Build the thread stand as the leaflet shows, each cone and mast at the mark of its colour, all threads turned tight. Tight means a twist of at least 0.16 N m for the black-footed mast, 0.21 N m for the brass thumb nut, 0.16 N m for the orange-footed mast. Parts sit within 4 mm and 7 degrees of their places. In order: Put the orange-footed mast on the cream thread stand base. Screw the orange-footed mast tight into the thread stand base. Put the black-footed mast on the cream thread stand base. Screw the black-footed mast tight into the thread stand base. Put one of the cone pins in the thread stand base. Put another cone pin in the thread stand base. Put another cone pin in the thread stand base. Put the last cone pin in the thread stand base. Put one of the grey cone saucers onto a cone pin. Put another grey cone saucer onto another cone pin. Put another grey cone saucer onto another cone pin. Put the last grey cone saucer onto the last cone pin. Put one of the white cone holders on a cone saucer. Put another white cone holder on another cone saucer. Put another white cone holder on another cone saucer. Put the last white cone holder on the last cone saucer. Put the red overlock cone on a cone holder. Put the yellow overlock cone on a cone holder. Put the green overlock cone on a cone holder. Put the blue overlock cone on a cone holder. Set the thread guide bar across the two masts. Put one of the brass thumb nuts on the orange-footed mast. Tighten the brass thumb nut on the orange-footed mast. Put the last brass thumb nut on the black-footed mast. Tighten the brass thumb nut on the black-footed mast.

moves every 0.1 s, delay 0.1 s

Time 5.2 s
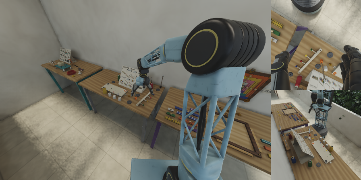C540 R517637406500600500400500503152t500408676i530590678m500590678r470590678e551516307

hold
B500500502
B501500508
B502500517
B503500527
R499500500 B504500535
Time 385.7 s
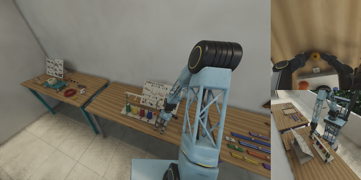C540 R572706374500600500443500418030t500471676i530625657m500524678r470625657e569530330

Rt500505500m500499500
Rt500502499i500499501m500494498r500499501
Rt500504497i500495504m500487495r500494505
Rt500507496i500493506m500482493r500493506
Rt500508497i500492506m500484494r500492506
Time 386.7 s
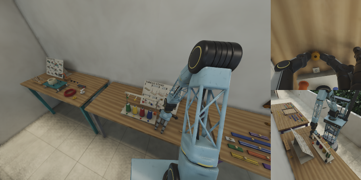C540 R572706374499600500443499418023t500475675i530610668m500521677r470609669e569530330

R500486500t500526489i500494504m500461480r500492505
R500471500500497500500t500526489i500493504r500492504
R501458500500494500500i500492504
R500448499500492500500i500493504r500496502
R499444500500491500500i500495503r500496502
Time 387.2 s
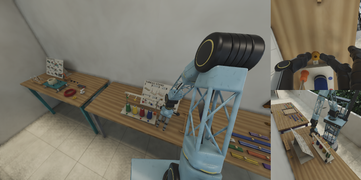C540 R572692374500600500448500414021t500476675i530599674m500520677r470598675e568523320

R500442500500491501500
R500442501499492501500
R498443503499491500500
R493444507499490500500
R485448515500490500500
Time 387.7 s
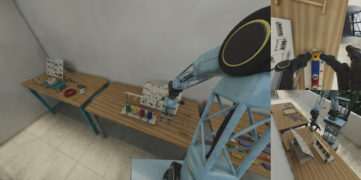C540 R571661375500600500463500407021t500476675i530595676m500520677r470595676e565511294

R478454523500490500500
R471462530499491500500
R468470534499491501500
R469479533500492501500
R472488528500492500500
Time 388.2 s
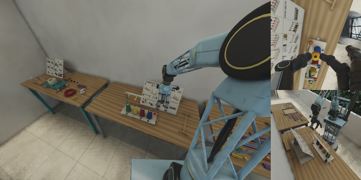C540 R558640389500600500480500402021t500476675i530595676m500520677r470595676e561509289

R479500521500493500500
R485512515500494501500
R493516508500495501500
R497514503501497500500
R499508500501498500500
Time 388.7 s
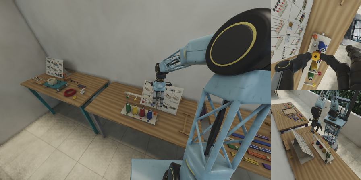C540 R549643397500600499492499400021t500476675i530595676m500520677r470595676e562513299

hold
hold
hold
R507501500
R513502500
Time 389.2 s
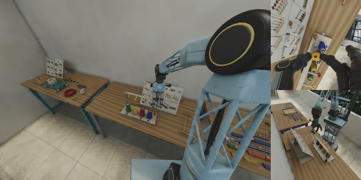C540 R549644397500600500493500400021t500476675i530595676m500520677r470595676e562513300

R514502500
R511502500
R506504500
R502506500
R500507500
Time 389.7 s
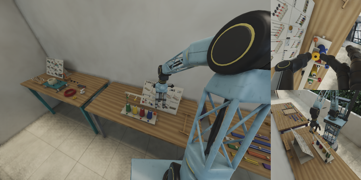C540 R555646397500600500493500400021t500476675i530595676m500520677r470595676e563513300

R499506500
R500504500
hold
hold
hold
R500501500500502500500
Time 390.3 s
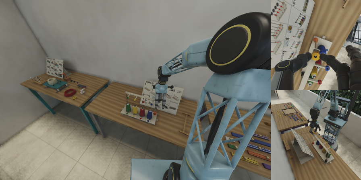C540 R555648398500600500493500400021t500476675i530595676m500520677r470595676e564514302

R500501501500512500500
R500501501500523500500
R500501500500533500500
R501501500501541500500
R500501500501544500500
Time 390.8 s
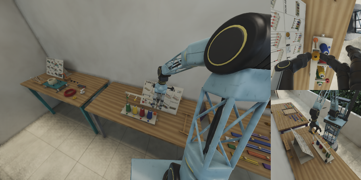C540 R555648398500600500463500407021t500476675i530595676m500520677r470595676e562514302

R500500500500544500500
R501501500500544500500e489499501
R501501500500544500500
R500500499500543500500
R501500500500543500500
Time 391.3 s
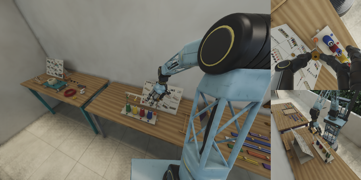C540 R555648398500600500404500473021t500476675i530595676m500520677r470595676e557513302

R500500499500543500500
R500501499499543500500
R500500499499543500500
R500500500500544500500
R500500499500544500500
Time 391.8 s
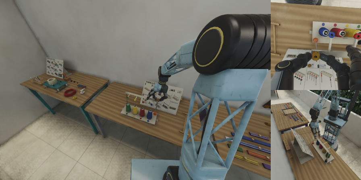C540 R555648398500600500410500544021t500476675i530595676m500520677r470595676e554513302

R500500499500543500500
R500501499499543500500
R500500499499543500500
R500500499500543500500
R499500499500543500500
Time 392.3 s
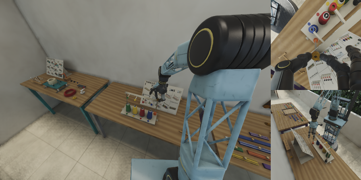C540 R555648398500600500471500596021t500476675i530595676m500520677r470595676e550514302

R499500499500543500500
R499500500499543500500
R499500499499543500500e488502502
R499500500500543500500
R499500500500543500500
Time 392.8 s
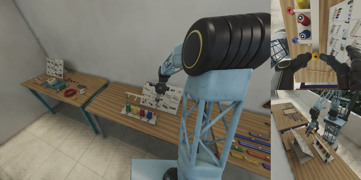C540 R555648398500600500550500586021t500476675i530595676m500520677r470595676e545514302

R499500500500543500500
R499500500499543500500
R499500500500544500500
R499500501500544500500
R499500501500543500500
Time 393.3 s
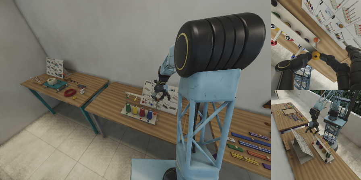C540 R555648397500600500598500522020t500477675i530595676m500520677r470595676e541514302

R499500501500543501500
R500500501500543501500
R500500501500544500500
R500500501500545500500
R500500501500545500500e484504502
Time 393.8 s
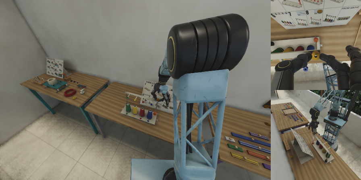C540 R555648398500600500582500443020t500477675i530595676m500520677r470595676e535515303

R500500501500545500500
R500500500500545500500
R501500500500545500500
R501500500500544500500
R501500500500535500500e481506503
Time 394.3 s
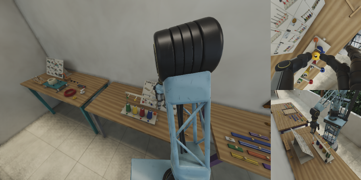C540 R555648398500600500511500401020t500477675i530595676m500520677r470595676e527517303

R501500500500524500500e478508504
R501501500500518500500t500524490m500464482e468513506
R501501500500512500500t500512496m500481493e469513506
R500501500500505500500t500499500m500499500
Rm500501500
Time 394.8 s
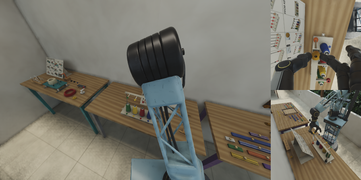C540 R555648398500600500466500406020t500477675i530595676m500520677r470595676e514522305

hold
R500501500t500500499
Rt500499500m500500499
Rt500495500i500504498m500505500r500504498
Rt500493500i500516491m500507500r500516491
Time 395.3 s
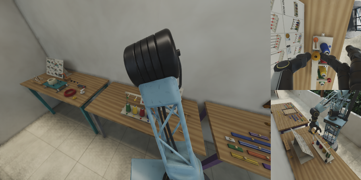C540 R555648398500600500465500406026t500474675i530595676m500523677r470595676e513523306

Rt500494501i500520488r500517491
Rt500498501i500519487m500503501r500516490
R500500500500488500500i500515489r500515489
R500500500500468500500i500510492r500512490
R501499499500456500500i500506495m500499500
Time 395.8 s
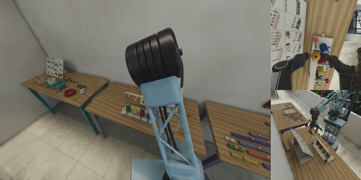C540 R555649398500600500478500402038t500469676i530620661m500529678r470618662e514522306

R501499499500453500500r500504496
R500499500501453500500
R500499501501453500500i500501499
R500499500500454500500r500501500
R500500500500455500500
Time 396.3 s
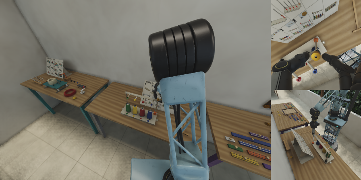C540 R555648398500600500562500421037t500469676i530624657m500529678r470624657e525518304

R500500500500455500500
R500499499501455500500
R500500500501456500500
R500500500500456500500
R501500500500456500500
